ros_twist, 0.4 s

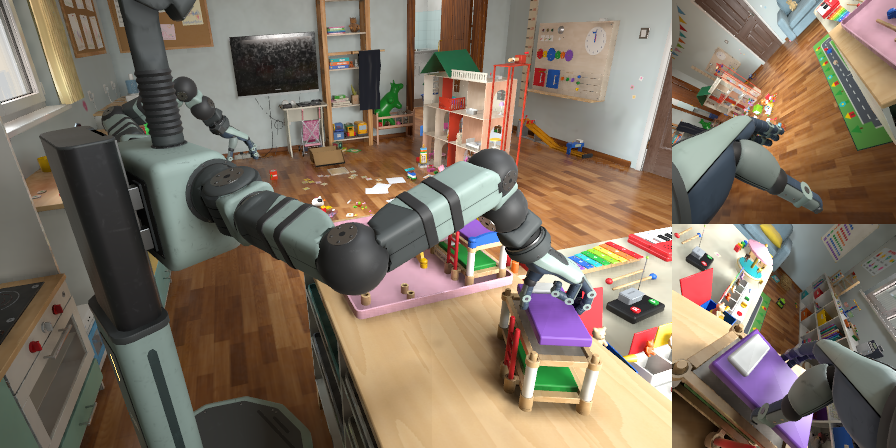R 373 -645 140, 1 1 -100, 64 -77 0, 69, tips 13 -1 105, 20 80 106, 5 80 105, -8 37 47. L 396 347 204, -1 0 -100, -100 0 1, 81, tips 13 10 103, 18 -89 104, 3 -89 105, -11 -90 102. Base. Camera -256 -857 572, 59 69 -42, 74 -67 -6

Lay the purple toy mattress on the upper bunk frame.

right_twist: {linear: {x: 0.001, y: 0.004, z: -0.004}, angular: {x: 0.00, y: 0.00, z: 0.00}}
right_gripper: {position: 0.054}
right_thumb: {thumb_x: 0.000, thumb_y: 0.000, thumb_z: 0.000}
right_index: {index_x: 0.000, index_y: 0.000, index_z: 0.000}
right_middle: {middle_x: 0.000, middle_y: 0.000, middle_z: 0.000}
right_ring: {ring_x: 0.000, ring_y: 0.000, ring_z: 0.000}
left_twist: {linear: {x: 0.000, y: 0.000, z: 0.000}, angular: {x: 0.00, y: 0.00, z: 0.00}}
left_gripper: {position: 0.081}
left_thumb: {thumb_x: 0.000, thumb_y: 0.000, thumb_z: 0.000}
left_index: {index_x: 0.000, index_y: 0.000, index_z: 0.000}
left_middle: {middle_x: 0.000, middle_y: 0.000, middle_z: 0.000}
left_ring: {ring_x: 0.000, ring_y: 0.000, ring_z: 0.000}
cmd_vel: {linear: {x: 0.000, y: 0.000}, angular: {z: 0.000}}
